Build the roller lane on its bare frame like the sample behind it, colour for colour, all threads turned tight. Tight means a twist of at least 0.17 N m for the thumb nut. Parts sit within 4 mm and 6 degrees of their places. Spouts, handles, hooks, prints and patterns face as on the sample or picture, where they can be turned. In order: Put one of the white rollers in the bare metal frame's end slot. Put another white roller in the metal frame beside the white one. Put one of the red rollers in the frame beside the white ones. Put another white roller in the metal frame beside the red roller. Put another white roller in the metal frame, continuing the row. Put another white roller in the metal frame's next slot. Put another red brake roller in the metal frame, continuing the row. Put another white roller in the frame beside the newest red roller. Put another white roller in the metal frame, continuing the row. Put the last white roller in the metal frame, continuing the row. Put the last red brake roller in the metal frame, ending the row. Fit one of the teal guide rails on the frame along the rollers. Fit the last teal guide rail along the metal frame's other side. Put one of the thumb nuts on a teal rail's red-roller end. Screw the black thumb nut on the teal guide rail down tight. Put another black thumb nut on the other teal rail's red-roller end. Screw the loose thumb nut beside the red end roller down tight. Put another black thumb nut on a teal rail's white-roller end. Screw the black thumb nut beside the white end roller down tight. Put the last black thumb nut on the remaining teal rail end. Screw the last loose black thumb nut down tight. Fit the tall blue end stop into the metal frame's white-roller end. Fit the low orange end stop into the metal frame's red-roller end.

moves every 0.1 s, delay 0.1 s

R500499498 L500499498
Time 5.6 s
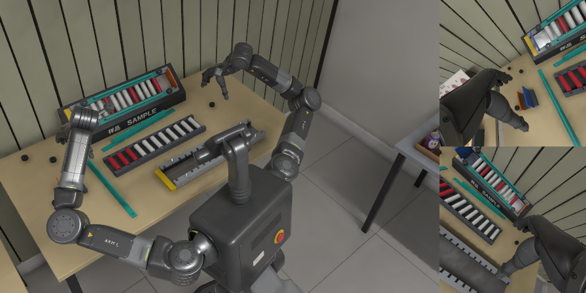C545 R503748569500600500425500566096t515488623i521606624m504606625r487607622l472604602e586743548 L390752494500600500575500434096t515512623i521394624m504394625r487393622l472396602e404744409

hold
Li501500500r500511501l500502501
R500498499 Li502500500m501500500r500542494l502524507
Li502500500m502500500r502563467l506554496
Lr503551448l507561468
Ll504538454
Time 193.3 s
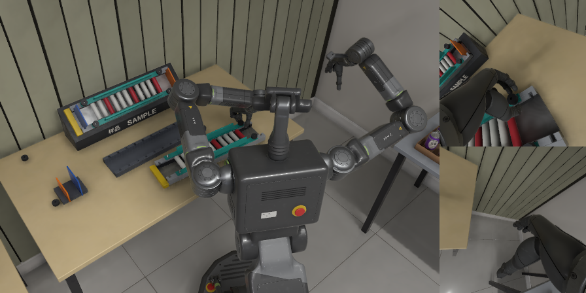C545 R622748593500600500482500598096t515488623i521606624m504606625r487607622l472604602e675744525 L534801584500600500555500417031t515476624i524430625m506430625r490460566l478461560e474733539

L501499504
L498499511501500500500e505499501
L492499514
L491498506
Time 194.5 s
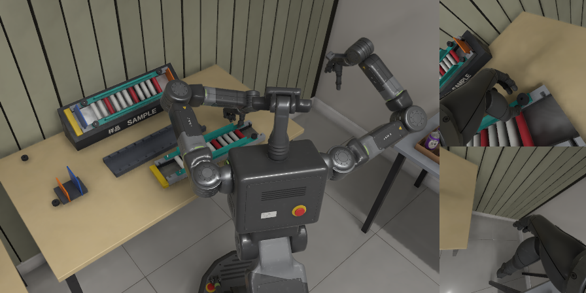C545 R622748593500600500482500598096t515488623i521606624m504606625r487607622l472604602e675743525 L527801581500600500555500417030t513475624i524430625m506430625r490460566l478461560e468732537

L512498498t502502500
L514498510
L519499512
L521499509500500500500t501501500
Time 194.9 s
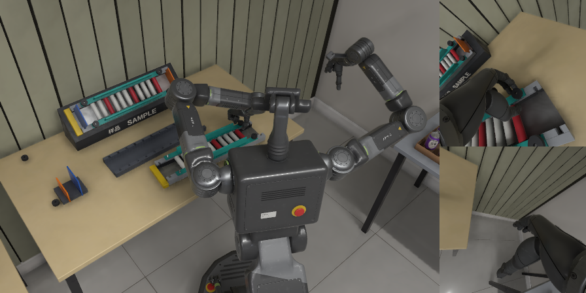C545 R622748593500600500482500598096t515488623i521606624m504606625r487607622l472604602e675744526 L532801581500600500556500417032t514476624i524427626m506430625r490460566l478461560e472731538

L518499506i500504499
L511499507500499500500i500501500
L502499510500496499500m500506499
L492499507500491499500
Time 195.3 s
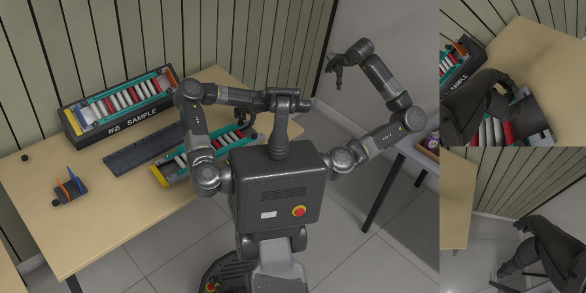C545 R623748593500600500482500598096t515488623i521606624m504606625r487607622l472604602e675744526 L538801584499600500557501418032t515476624i524431625m506428625r490460566l478461560e479732540

L485500501500486500500i500499500m500501500e502499500
L483500493500482500500m500499500
L487500489501481500500
L492501490500481500500
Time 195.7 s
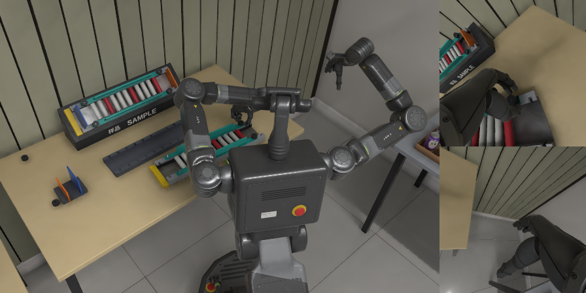C545 R622748593500600500482500598096t515488623i521606624m504606625r487607622l472604602e675743525 L533801584500600500572500430031t515476624i524430625m506430625r490460566l478461560e479732540

L497500495500481500500
L499499499500481500500
L500499499500481500500
L499499499500481500500
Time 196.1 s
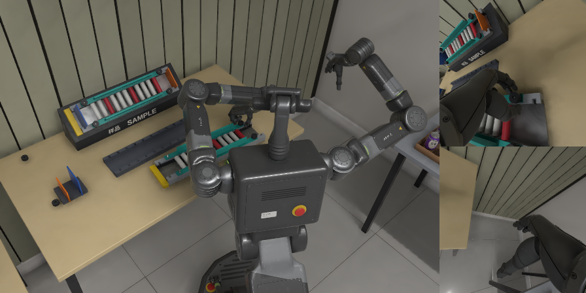C545 R622748593500600500482500598096t515488623i521606624m504606625r487607622l472604602e675743525 L532802583500600501587500451032t515476624i524429625m506430625r490460566l478461560e482734541

L499499499500482500500e515503503
L500499499500488500500m500501500
L500499498
Lm500503500
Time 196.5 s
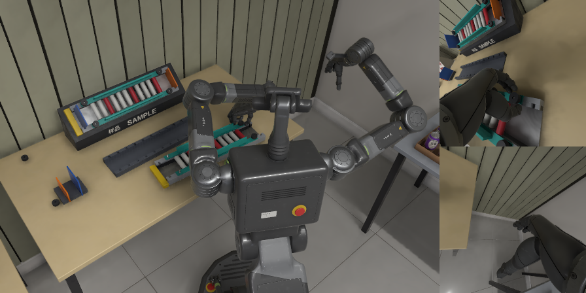C545 R622748593500600500482500598096t515488623i521606624m504606625r487607622l472604602e675743525 L532801583500600500595501470033t515476624i524429625m507427626r490460566l478461560e487736542

hold
Lm499504499
Lt500498500i500501500
Lt501490498i499505499m499507497r500500498l501500499
Lt502480495i499510498m499512496r500500497l501500497
Lt502477493i499511497m499514495r500500497
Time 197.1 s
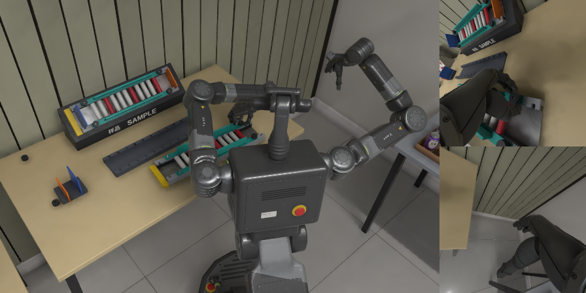C545 R622748593500600500482500598096t515488623i521606624m504606625r487607622l472604602e675743525 L532802583500600501595501470027t516472623i523432625m507427626r490460565l479461559e487736542

Lt502476491i499509497m499516494r500500497l501500497
Lt504465483i498514495m499523490r500500497l501500497
L499499498500504500500r500500497
L498499497499512500500t504465483i498516494m498525490r500500497l500500498
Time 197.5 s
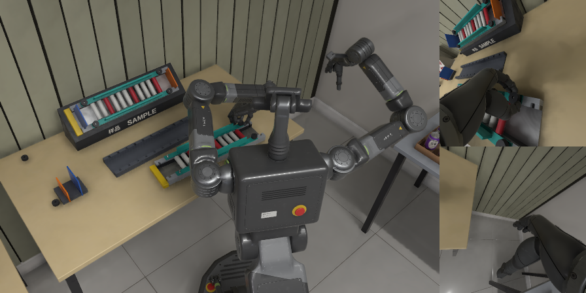C545 R622748593500600500482500598096t515488623i521606624m504606625r487607622l472604602e675743525 L532802583500600501595501469022t516469623i523436624m507428626r490460562l479461556e487736542

L497499497499518499500i498518494m497525490r500500497l500499498
L497499497499521499500t503466483
L497499497500522500500
L498499497500522500500t501464483m499521491r500499498l500499499
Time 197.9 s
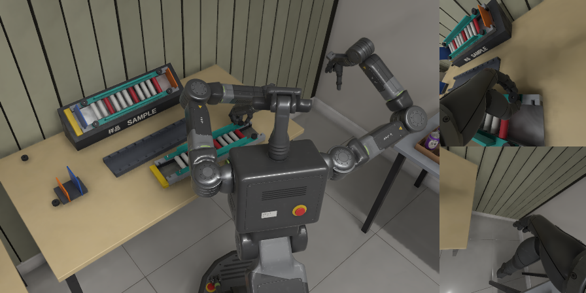C545 R622748593500600500482500598096t515488623i521606624m504606625r487607622l472604602e675743525 L532802583500600500587500451019t518468623i523437624m506432625r491460559l479460553e483734542

L498499498500521500500e485494495
L498499498499522500500m499518492l500499499
L497499499499522500500t500465482m499515493r499499499l500499499
L497499499500522500500
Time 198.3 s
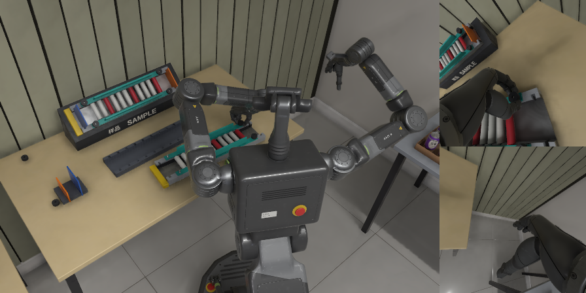C545 R622748593500600500482500598096t515488623i521606624m504606625r487607622l472604602e675743525 L532802583500600500567500426017t519467623i523436624m506435624r491459557l479459552e476732539

L497499499500522500500
L497499499500522500500t499466483r500498499
L497499499500522499500
L497499499500522499500e481498492
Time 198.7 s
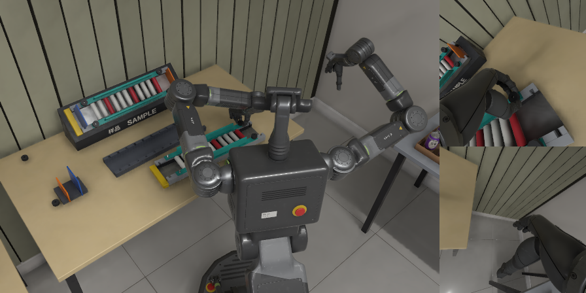C545 R622748593500600500482500598096t515488623i521606624m504606625r487607622l472604602e675743525 L532802583500600500546500411017t519468623i523436624m506435624r490458556l478458551e470732538

L497499500500522500500
L498499500500523500500t498466483m500513494
L498499500501522500500
L499499500501523500500t495466483m500511495
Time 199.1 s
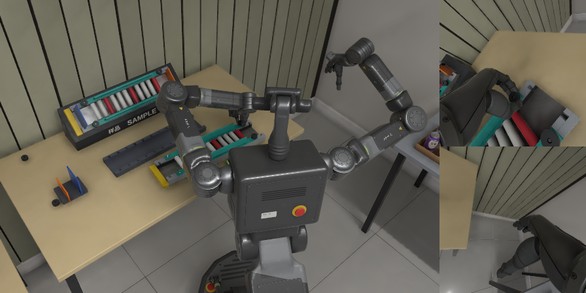C545 R622748593500600500482500598096t515488623i521606624m504606625r487607622l472604602e675743525 L532802582500600499516499401016t521468623i523436624m505437624r490457556l478458551e461733534

L499499500500523500500
L500499500500523500500
L500499500500518500500t493467483m501510496e488503494
L500499499501511500500
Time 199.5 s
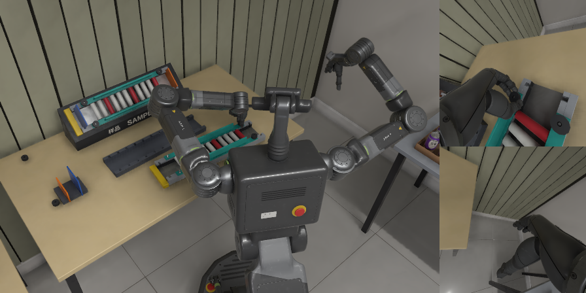C545 R622748593500600500482500598096t515488623i521606624m504606625r487607622l472604602e675743525 L532802583500600499491499400016t522468623i523436624m505438624r490457556l478458551e456734532

L500499499t490467484m501508496
hold
hold
Lt496475490i499514495m500506497
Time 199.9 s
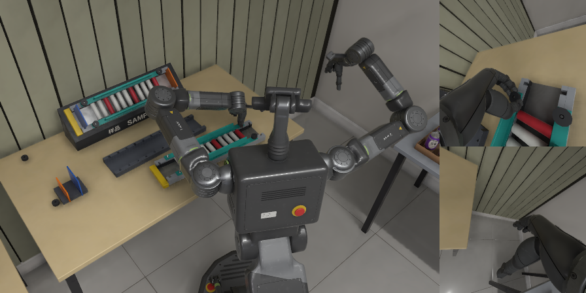C545 R622748593500600500482500598096t515488623i521606624m504606625r487607622l472604602e675743525 L532802583500600500483500402016t522468623i522436625m506438624r490457556l478458551e454734531

Lt496491498i500505499m500502500
Lt500501500i500499500m500499500
Lt499501500i500499500
Lt499501500i500498500m500498500
Lt498502500i500498500m500497500
Lt497506500i500495500m500494500r500501501l500501501
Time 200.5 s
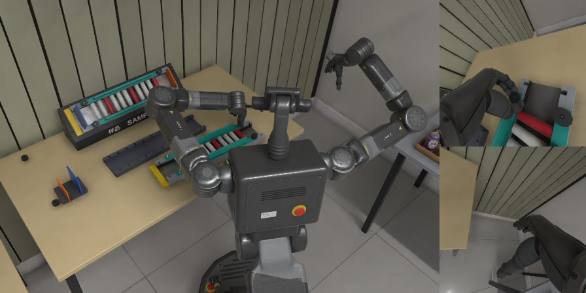C545 R622748593500600500482500598096t515488623i521606624m504606625r487607622l472604602e675743525 L532802583500600500482500402020t524470623i523433625m505437624r490457556l478458551e454735531

Lt494507500m501492501r500501502l501502503
Lt494505501i501497501r500502506l500502505
Lt495502501i501500501m501498501r500501504
hold
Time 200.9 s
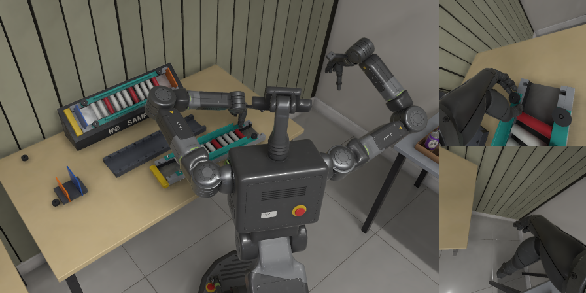C545 R622748593500600500482500598096t515488623i521606624m504606625r487607622l472604602e675743525 L532802583500600500481500402034t517477624i523429626m506429625r490459561l478461555e454735531

Lr500502503l501500502
Lt499500500r500502503
Lr500501503
Lr500500502l500500502
hold
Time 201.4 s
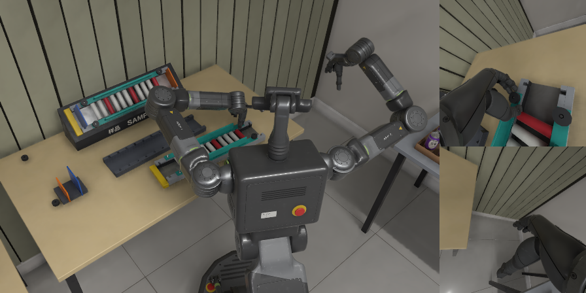C545 R622748593500600500482500598096t515488623i521606624m504606625r487607622l472604602e675743525 L532802583500600500481500402033t515477624i524430626m507429625r490461564l479461558e454735531

L499495499r500499502l500500502
L499489499
L499479499
L499468499e500482494
L499465499e501481493
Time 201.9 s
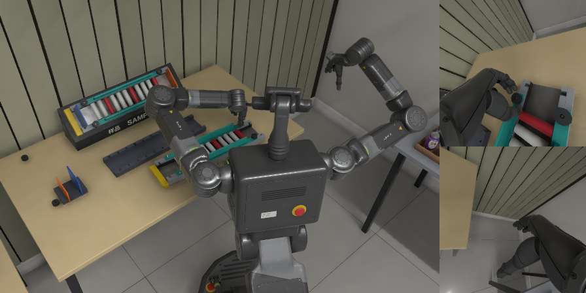C545 R622748593500600500482500598096t515488623i521606624m504606625r487607622l472604602e675743525 L532798583500600500481500402033t515477624i524430626m507429625r490460566l479461560e454733530

L500470499e500485494
L500482499e501491497
hold
hold
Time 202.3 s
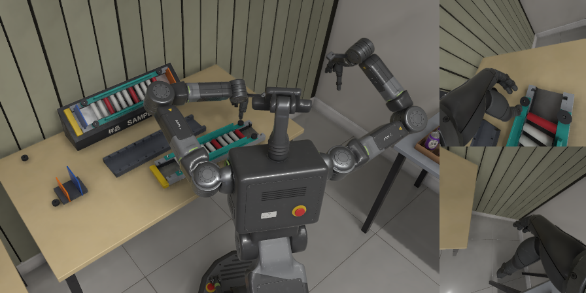C545 R622748593500600500482500598096t515488623i521606624m504606625r487607622l472604602e675743525 L532787583500600500481500402033t515477624i524430626m507429625r490460566l479461560e454726528

hold
hold
hold
B497505500
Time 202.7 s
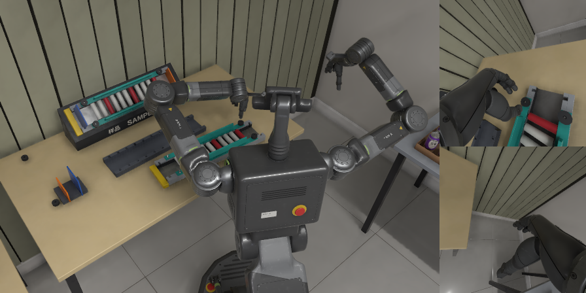C545 R622748593500600500482500598096t515488623i521606624m504606625r487607622l472604602e675743525 L532787583500600500481500402033t515477624i524430626m507429625r490460566l479461560e454726528

B492514500
L497498497 B486526500
B481536500
L495498496500500499500 B477543500
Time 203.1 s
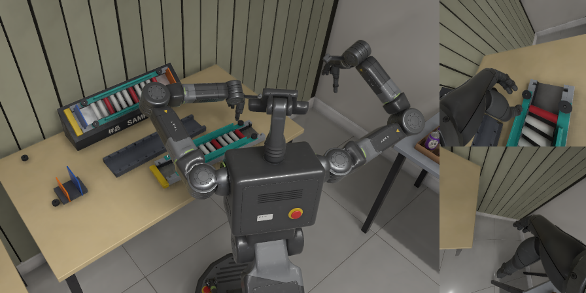C545 R617749588500600499482501598096t515488623i521606624m504606625r487607622l472604602e670743521 L526787578500600500481500402033t515477624i524430626m507429625r490460566l479461560e449726523

B473550500
B470555500
B468558500
B468558500
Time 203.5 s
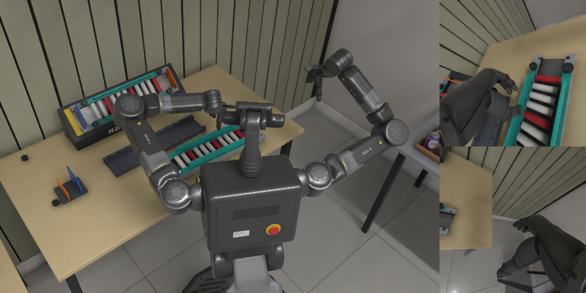C545 R597748572500600500482500598096t515488623i521606624m504606625r487607622l472604602e652743506 L506787562500600499481500402033t515477624i524430626m507429625r490460566l479461560e431726509

L500499500 B468559500
B470556500
B472552500
B475545500
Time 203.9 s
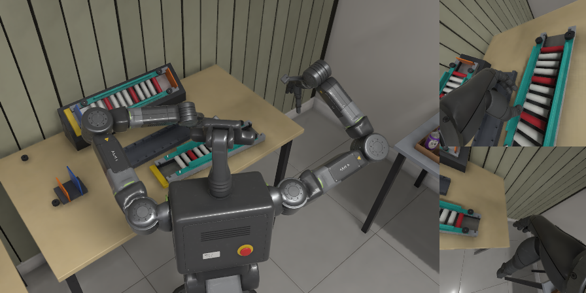C545 R575748554500600500482500598096t515488623i521606624m504606625r487607622l472604602e630743489 L484787544501600500481500402033t515477624i524430626m507429625r490460566l479461560e409727491

B479537500
B484529500
B490519500
B496508500
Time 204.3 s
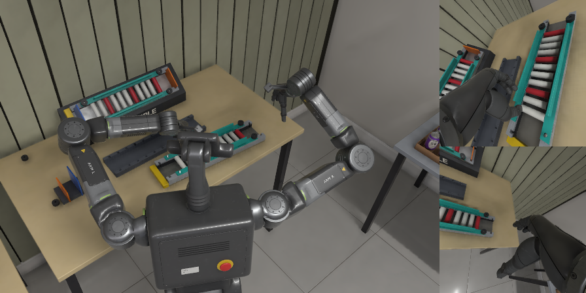C545 R561748543500600500482500598096t515488623i521606624m504606625r487607622l472604602e616743477 L471786533501600500481500402033t515477624i524430626m507429625r490460566l479461560e395727479

hold
hold
hold
hold
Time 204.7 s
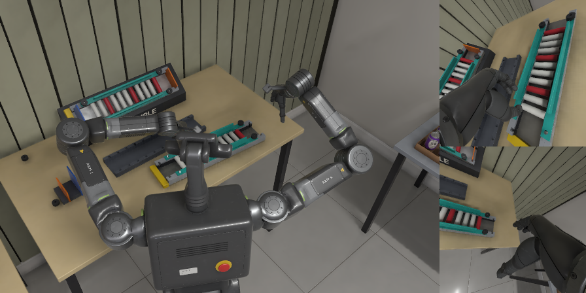C545 R562749544500600499482500598096t515488623i521606624m504606625r487607622l472604602e614743475 L471787534500600499481499402033t515477624i524430626m507429625r490460566l479461560e393727478

hold
hold
hold
hold
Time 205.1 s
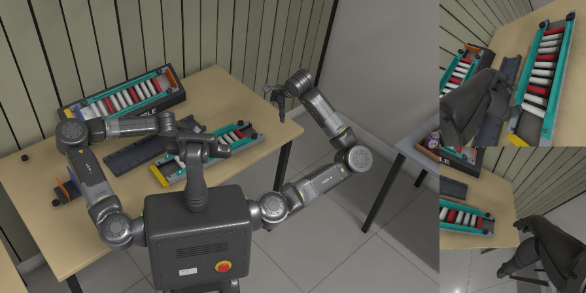C545 R561748543500600500482500598096t515488623i521606624m504606625r487607622l472604602e614743475 L470787533501600500481500402033t515477624i524430626m507429625r490460566l479461560e393727478

hold
hold
L489498499500498500500t500501500i500499500m500499500
L478498499500495500500
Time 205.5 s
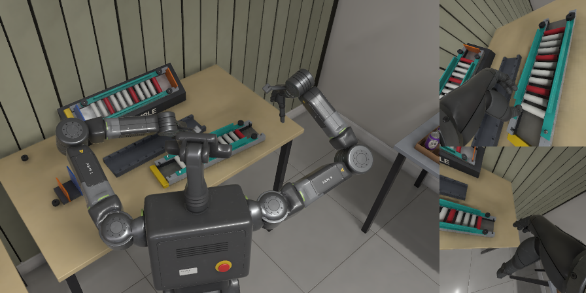C545 R561748543500600500482500598096t515488623i521606624m504606625r487607622l472604602e614743475 L470787533500600499482499402033t515477624i524430626m507429625r490460566l479461560e392727478

L463497499500491500500
L453496499500488500500
L445495499500485500500e470501475
L440495499500484500500e470501472
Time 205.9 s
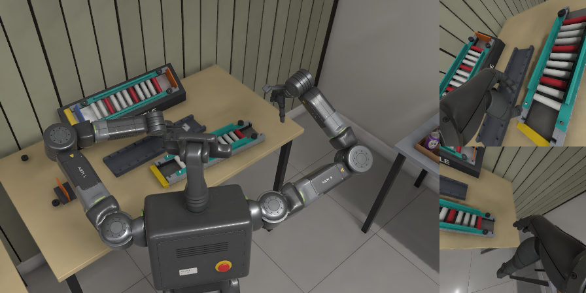C545 R561748543500600500482500598096t515488623i521606624m504606625r487607622l472604602e614743475 L453786533501600499497499400034t515478624i524429626m507428625r490460566l479461560e382728470

L438496499500484500500e473500471
L437496500500484500500
L437496500500484501500
L437495500500484501500
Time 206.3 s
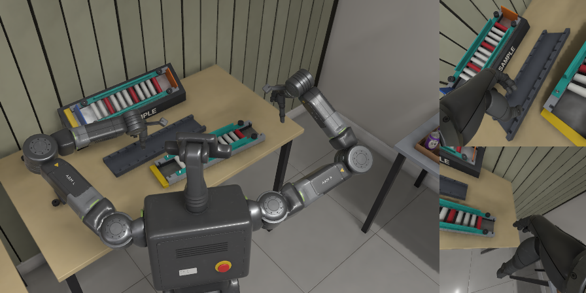C545 R561748543500600500482500598096t515488623i521606624m504606625r487607622l472604602e614743475 L432784533501600500516499401034t515478624i524429626m507428625r490460566l479461560e374728461

L437495499500484501500e481507474
L438495499500484500500e484505475
L438495499500484500500e486504476
L438496499500483500500
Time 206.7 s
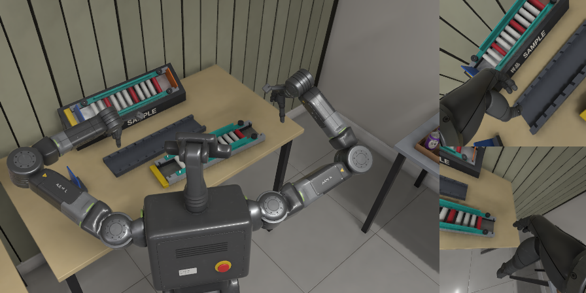C545 R561748543500600500482500598096t515488623i521606624m504606625r487607622l472604602e614743475 L407783534501600500537499407034t515478624i524429626m507428625r490460566l479461560e365731450

L438495500501483501500
L438496500500484501500
L438495500500484501500
L437495499500484500500e495503489
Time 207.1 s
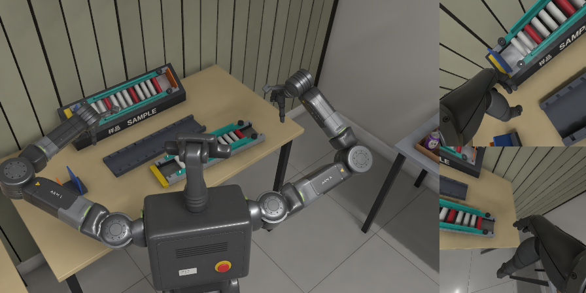C545 R561748543500600500482500598096t515488623i521606624m504606625r487607622l472604602e614743475 L383782534501600500557499418034t515478624i524429626m507428625r490460566l479461560e361734443

L438495499500484500500e497500492
L438495499500484501500
L439496499500484501500
L439496500501484501500
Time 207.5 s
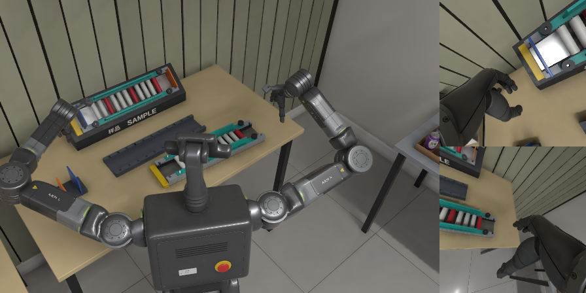C545 R561748543500600500482500598096t515488623i521606624m504606625r487607622l472604602e614743475 L358780534501600500573499432034t515478624i524429626m507428625r490460566l479461560e359735439

L438495500501483501500
L438496500500483501500e505499511
L439499499500484501500e506499514
L441504500500485501500e508501518
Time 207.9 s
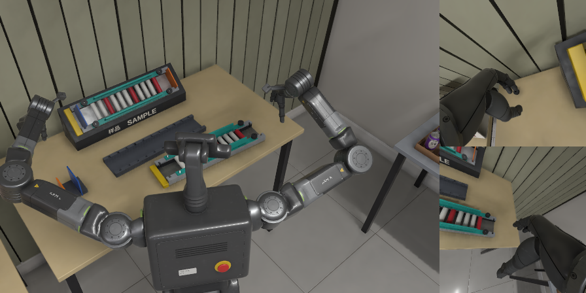C545 R561748543500600500482500598096t515488623i521606624m504606625r487607622l472604602e614743475 L334779534501600500587499450034t515478624i524429626m507428625r490460566l479461560e360736441

L449520500501487501500
L460537500500489501500
L473550499500493500500
L486552500500496500500
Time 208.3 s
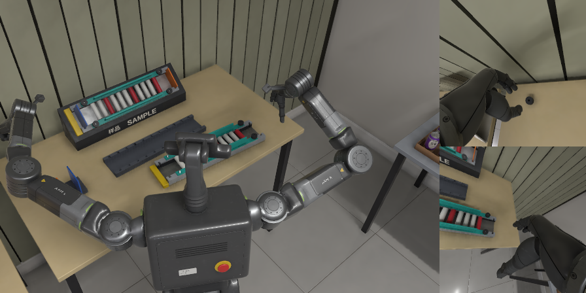C545 R561748543500600500482500598096t515488623i521606624m504606625r487607622l472604602e614743475 L315789534500600500594499465034t515478624i524429626m507428625r490460566l479461560e362739449

L494543499501498501500
L499529499
L501514499
L501504499500500500500
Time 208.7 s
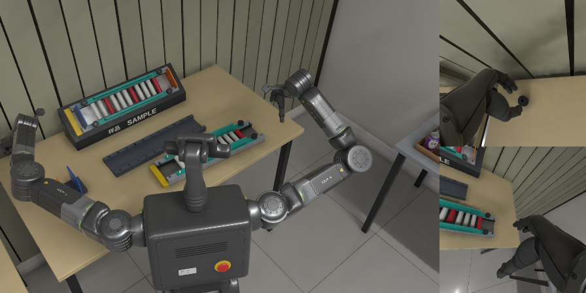C545 R561748543500600500482500598096t515488623i521606624m504606625r487607622l472604602e614743475 L312805534500600500595500468034t515478624i524429626m507428625r490460566l479461560e362747451

hold
hold
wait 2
L502498499
hold
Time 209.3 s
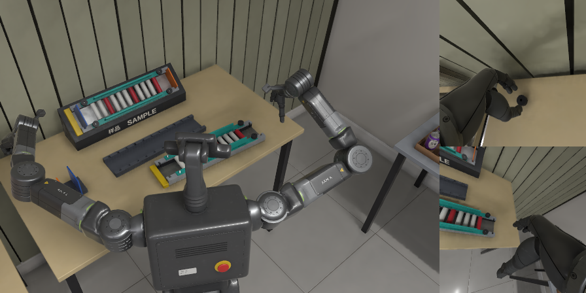C545 R561748543500600500482500598096t515488623i521606624m504606625r487607622l472604602e614743475 L312805534500600500595500468034t515478624i524429626m507428625r490460566l479461560e362748451

hold
hold
L502505500e502498502
L504511501
L504514501
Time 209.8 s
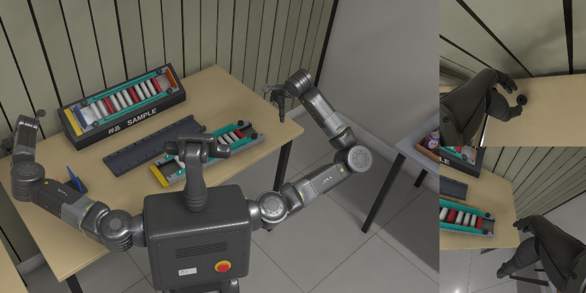C545 R561748543500600500482500598096t515488623i521606624m504606625r487607622l472604602e614743475 L313807534500600500595500468034t515478624i524429626m507428625r490460566l479461560e362747452

L502514500
L500509499
L500503499
hold
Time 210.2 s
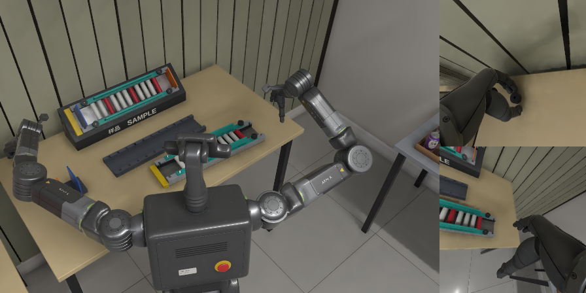C545 R561748543500600500482500598096t515488623i521606624m504606625r487607622l472604602e614743475 L313811535500600500595500468034t515478624i524429626m507428625r490460566l479461560e363749452

Lt500497500i500504500m500503500
Lt500495500i500506500m500508500
Lt500495500i500506500m500507500
Lt500495500i500506500m500505500
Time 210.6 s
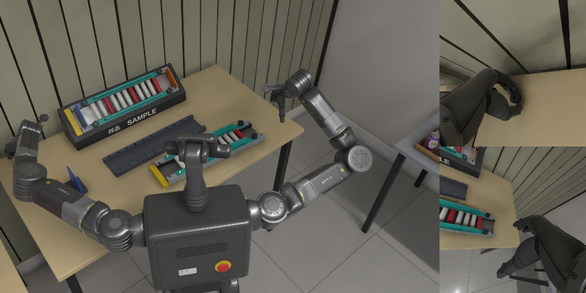C545 R561748543500600500482500598096t515488623i521606624m504606625r487607622l472604602e614743475 L313811535500600500595500468027t515475624i524433626m507433625r490460566l479461560e363749452

Lt500496500i500505500m500504500
Lt499500500i500502500m500501500
Lt500492498i499505498m499503499r500500499l500500499
Lt501484495i499508497m499506497r500500497l500500497
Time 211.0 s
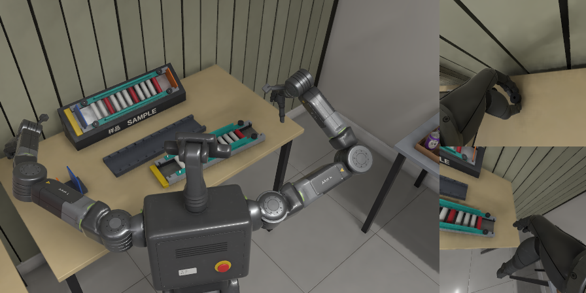C545 R561748543500600500482500598096t515488623i521606624m504606625r487607622l472604602e614743475 L313811535500600500595500468022t515473625i524436626m507437626r490460566l479461560e363749452

L501498499t503478493i498511496m499509496l501500497
L500490499r500500497
L500481499i498512496m500509496r500500497l501499498
L499470498t502483495i499511497m500507498l501500498
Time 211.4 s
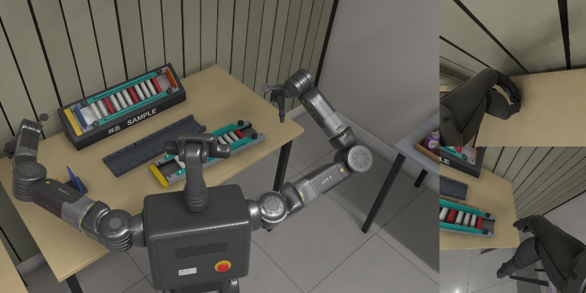C545 R561748543500600500482500598096t515488623i521606624m504606625r487607622l472604602e614743475 L313810535500600500595500468018t515471624i523436625m506438625r490460563l479461557e363749452

L499464498t502486496i499509497m500505498r500500497l500500498
L499460498r500500497l500500498
L503462498l500500498
L523473499500503500500r500499497l500499498e497486491
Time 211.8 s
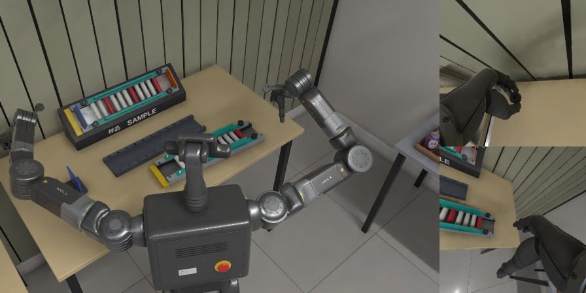C545 R561748543500600500482500598096t515488623i521606624m504606625r487607622l472604602e614743475 L313796534500600500595500468019t515471624i524436625m506438625r491460559l479460554e362744451

L545487499500506500500e494488483
L559496498500508500500e492491482
L562496499500508500500t502483495i498510497m500506498r499499499l500499499
L562498498500508500500t503481494i498511497m500507497
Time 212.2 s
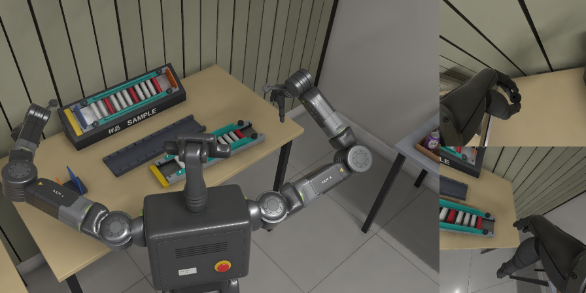C545 R561748543500600500482500598096t515488623i521606624m504606625r487607622l472604602e614743475 L333791534500600500591501459019t515471624i524436625m506438625r490459557l479459552e360739444

L562498499500508499500t503479493i498512496m500508496r499499499l500499499
L563499499500508499500r500498499e502494501
L563499499500508499500i498513496m500508497e504492505
L563498499499509500500
